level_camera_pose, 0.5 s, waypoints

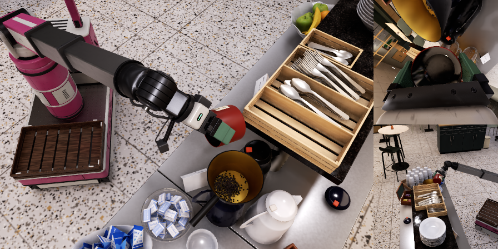R 69 586 348, 74 66 -15, -44 63 64, 91. Camera 950, 0 85 53, 100 0 0
R517646337574566485456563564091

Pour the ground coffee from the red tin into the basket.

R508671352545587479420549533081
